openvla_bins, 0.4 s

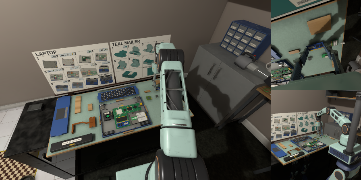R 183 -25 914, 9 87 48, 96 -20 19, 66. Base. Camera 686, 0 -69 -72

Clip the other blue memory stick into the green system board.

126 124 121 128 127 127 104 128 128 128
